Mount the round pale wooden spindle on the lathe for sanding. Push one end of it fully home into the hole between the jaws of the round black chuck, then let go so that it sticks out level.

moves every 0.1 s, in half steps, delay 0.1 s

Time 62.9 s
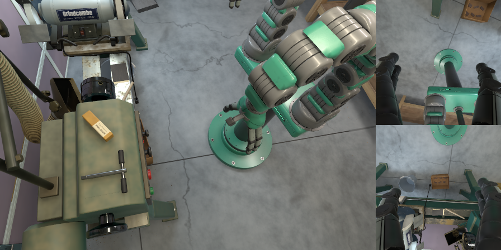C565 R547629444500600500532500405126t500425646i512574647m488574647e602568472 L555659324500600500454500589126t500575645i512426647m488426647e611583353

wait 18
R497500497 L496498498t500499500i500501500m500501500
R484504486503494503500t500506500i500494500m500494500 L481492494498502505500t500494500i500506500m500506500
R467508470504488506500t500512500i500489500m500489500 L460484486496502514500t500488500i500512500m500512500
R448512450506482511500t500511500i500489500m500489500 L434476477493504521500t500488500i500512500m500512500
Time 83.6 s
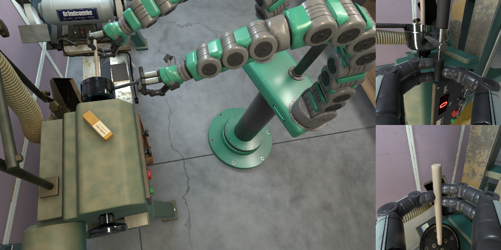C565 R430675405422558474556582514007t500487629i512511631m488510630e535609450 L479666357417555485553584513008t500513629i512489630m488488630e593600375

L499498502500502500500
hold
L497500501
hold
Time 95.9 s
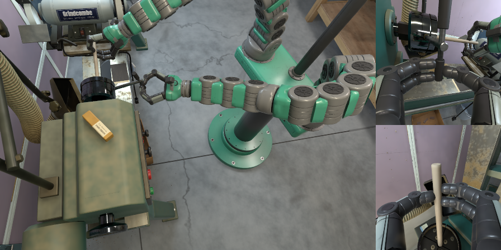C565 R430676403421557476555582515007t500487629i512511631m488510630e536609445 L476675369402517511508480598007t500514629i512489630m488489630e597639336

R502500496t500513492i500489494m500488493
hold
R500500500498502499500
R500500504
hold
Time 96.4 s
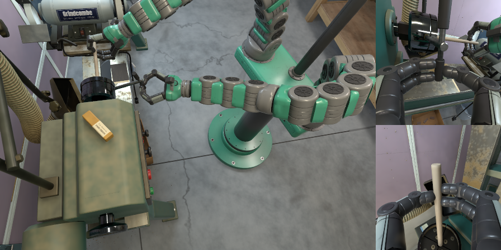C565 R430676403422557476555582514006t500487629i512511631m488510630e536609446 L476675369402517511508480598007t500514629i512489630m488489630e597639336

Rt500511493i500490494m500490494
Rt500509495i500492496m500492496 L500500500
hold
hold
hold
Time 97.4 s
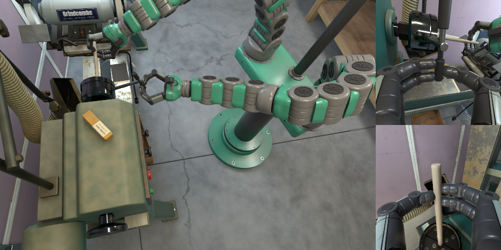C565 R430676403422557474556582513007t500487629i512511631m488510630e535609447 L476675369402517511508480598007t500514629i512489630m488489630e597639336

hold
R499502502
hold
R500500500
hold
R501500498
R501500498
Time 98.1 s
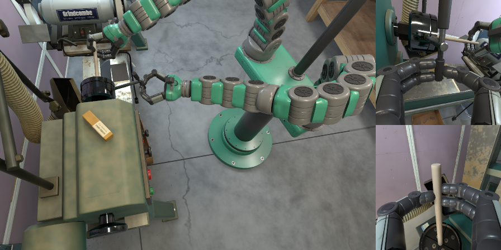C565 R430676403422557474556582513007t500487629i512511631m488510630e535609447 L476675369402517511508480598007t500514629i512489630m488489630e597639336

R500500496
hold
hold
hold
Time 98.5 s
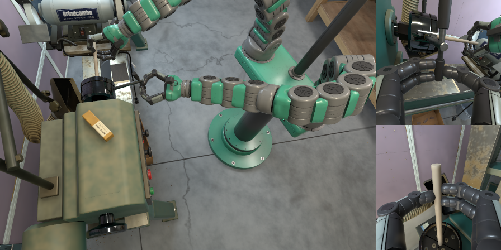C565 R430676402422557474556582513007t500487629i512511631m488510630e535609447 L476675369402517511508480598007t500514629i512489630m488489630e597639336

R502500496500502500500
R504500491
R505500485
R505500480
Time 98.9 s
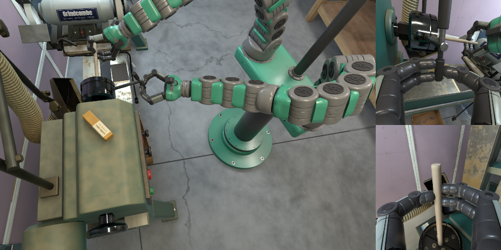C565 R431676401422557475556582512007t500487629i512511631m488510630e536609445 L476675369402517511508480598007t500514629i512489630m488489630e597639336

R506500476
R507500475
R505500474
R505500474
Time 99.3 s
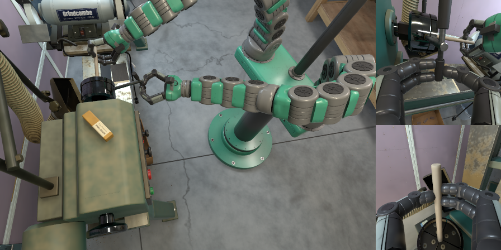C565 R432676396422557475556582512007t500487629i512511631m488510630e537609440 L476675369402517511508480598007t500514629i512489630m488489630e597639336

R504500476
R505500480
R505500485
R504500486
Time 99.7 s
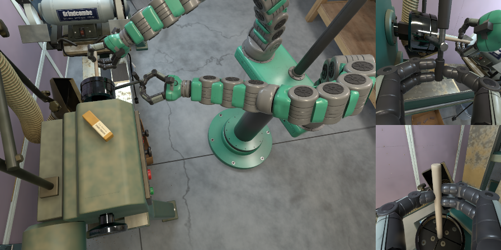C565 R433676391422557475556582512007t500487629i512511631m488510630e537610437 L476675369402517511508480598007t500514629i512489630m488489630e597639336

R502500490
R501500494
hold
Rt500510494i500491495m500491495
Rt500512492i500490494m500489494
Rt500513491i500489493m500488493 L500500500
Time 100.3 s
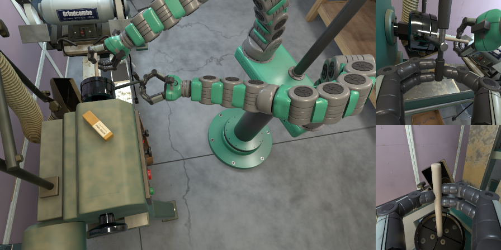C565 R433676390422557475556582512006t500487629i512511631m488510630e538610436 L476675369402517511508480598007t500514629i512489630m488489630e597639336

L500500500498500499500
Rt500513492 L502500495486504496500e498470505
Ri500489494 L502502490473508492500e496452509
L502502486465510491500e497448512
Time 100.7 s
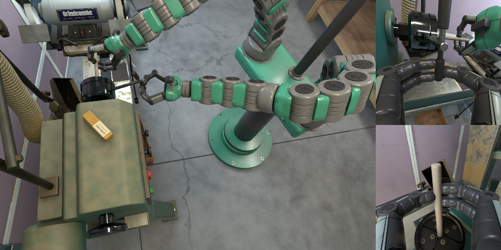C565 R433676390422557475556582512006t500487629i512511631m488510630e538610436 L476676368403520512510489599007t500514629i512489630m488489630e596634337

L502498486465510491500e496450514
L502496486465510491500e496450518
L501496487464510493500m500510495e495450522
L502494486464510493500e496454524
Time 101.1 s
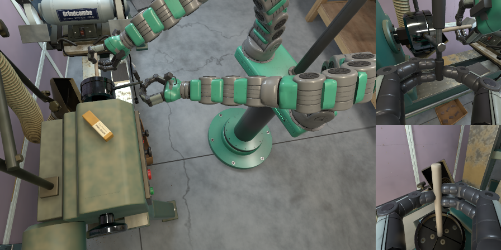C565 R433676390422557475556582512006t500487629i512511631m488510630e538610436 L477676365405529513518513597007t500514629i512489631m488490630e595625340

L502494486462510492500
L502492486462510492500
L500492485464510493500
L499492487465510491500
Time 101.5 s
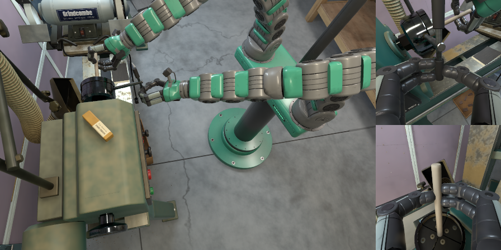C565 R433676390422557475556582512006t500487629i512511631m488510630e538610436 L477675363408537511526537589007t500514629i512489631m488490630e595617344

L500492489463508490500
L499490488462508492500
L499490488464510493500
L500490491464510493500
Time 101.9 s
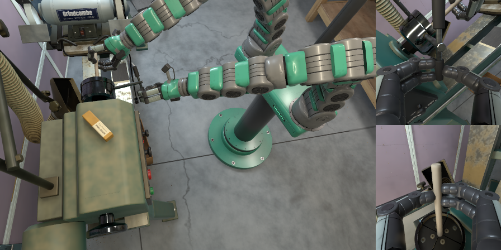C565 R433676390422557475556582512006t500487629i512511631m488510630e538610436 L477673360411545507534557575007t500514629i512489631m488490630e594610351

L500490491464510493500
L498488490462510492500
L497488492463510490500
L497488492462508492500
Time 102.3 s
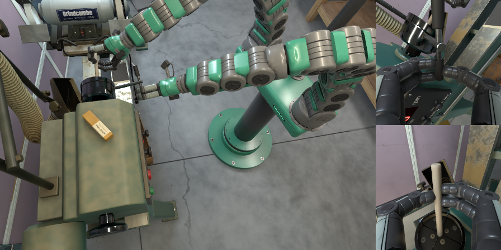C565 R433676390422557475556582512006t500487629i512511631m488510630e538610436 L477671358414551501543572555007t500514629i512488631m488490630e593606357

L498486495464508493500
R500500500 L500500500500500500500
hold
hold
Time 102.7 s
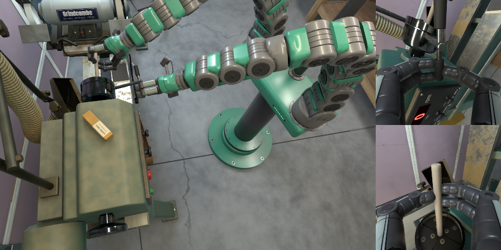C565 R433676390422557475556582512006t500487629i512511631m488510630e538610436 L477670358414552498544575550007t500514629i512489631m488489630e592605359

hold
hold
L500500500498500499500
Rt500509494i500492496m500491495 L500498500490502498500
Rt500509495m500492495 L499494497484504497500
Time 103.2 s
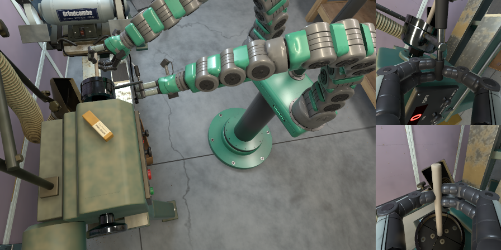C565 R433676390422557475556582512006t500487629i512511631m488510630e538610436 L477670358415552498545575549007t500514629i512489631m488490630e592604360

L499494497480506495500
L499494497480506495500
L499492497480506495500
L497492497484504497500
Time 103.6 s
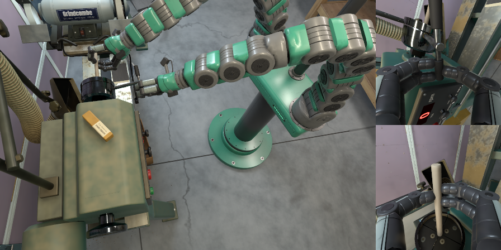C565 R433676390422557475556582512007t500487629i512511631m488510630e538610436 L477669357416554494548579537007t500514629i512488631m488490630e592603364

L498498499500500500500
Rt500510494i500491495m500491495 L500504500516496503500
Rt500512492i500490494m500489494 L501508503526494505500
Rt500513492i500489494 L502510505525492507500
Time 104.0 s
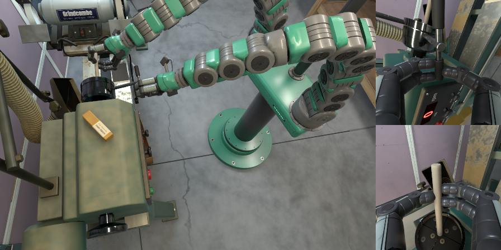C565 R433676390422557475556582512007t500487629i512511631m488510630e538610436 L477669357416554495548578540007t500514629i512489631m488490630e592604361

R498500504 L501508503520494505500
R498500505 L502506501513496501500
R497502507t500511493i500490495 L502502501506500501500
Rt500513492i500489494
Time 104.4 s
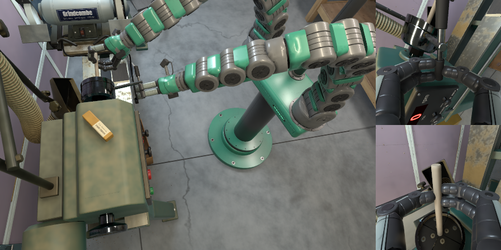C565 R433676390422557475556582513006t500487629i512511631m488510630e538610436 L477671358414552498544574551007t500514629i512489631m488489630e592605359

R498500505
hold
hold
hold
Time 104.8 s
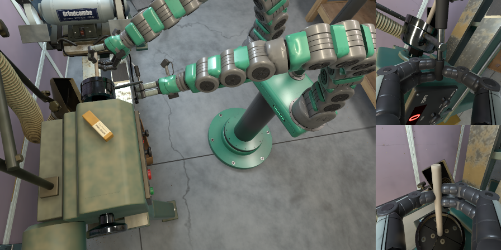C565 R433676390422557475556582513006t500487629i512511631m488510630e538610436 L477671358414552499544574551007t500514629i512489631m488489630e593605359

Rt500507496i500494497m500494497 L504498502
Rt500500501i500499500m500499500 L509496504
Rt500499500i500501500m500501500 L515494507
R498502505t500498500i500501500m500501500 L524492506
Rt500498499i500502499m500502499 L537486501
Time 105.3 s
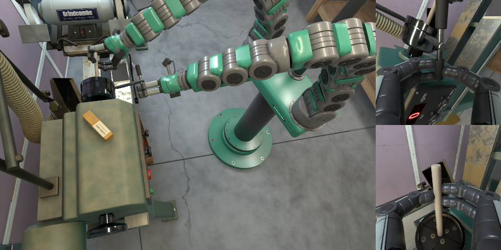C565 R433676391422557475556582512010t500485629i512513631m488512630e538610437 L480670359414552499544574551007t500514629i512489631m488489630e595603360

R501500503t500498499i500502499m500502499 L551478494
R507494503t500491501i500510500m500510500 L566466475495502502500
R515488505t500488502i500512500m500512501 L576456453489502504500
R530478511t500491502 L570450431486504502500
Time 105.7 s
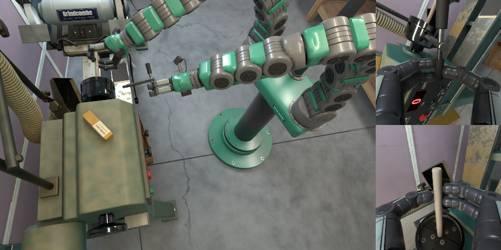C565 R434675392422557475556582512021t500480629i512518631m488517630e539608437 L491664356414550498543576549007t500514629i512489631m488489630e609598358

R545468518t500496500 L559450417486504502500
R551460523 L546452407488504503500
R554458526 L533456401488502503500
R555460529 L524458397488502503500
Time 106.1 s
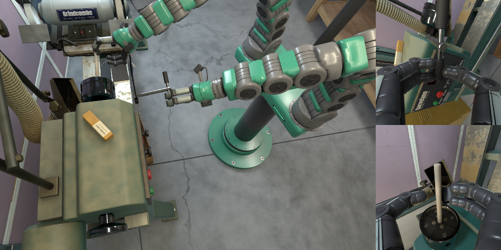C565 R444667396421557475555582512035t500473630i512525631m488525631e549601442 L503653336412547495542582539007t500514629i512489631m488489630e623597342

R552458530 L514456395487502505500
R548460530 L505460391487502505500
R541470527 L495466393487500505500
R530476520 L488470389487500505500
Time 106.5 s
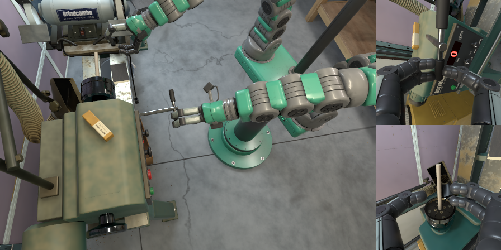C565 R453660402421557475555582512035t500473630i512525631m488525631e559595449 L505646316411544494540586532007t500514629i512489631m488489630e629605325

R520482513 L479474390485500504500
R510490507 L469484392486500502500
L461488395487500505500e448532479
R500500500 L457490404487498505500e439520495
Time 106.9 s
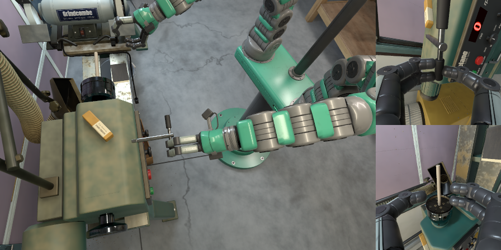C565 R457657404422557475556582512035t500473630i512525631m488525631e562593452 L500643294410542492539589523007t500514629i512489631m488489630e623615316

L456494412487496505500e430516504
R500500500 L456498428488498503500e427518511
L462500443489498504500
L464504458489498504500
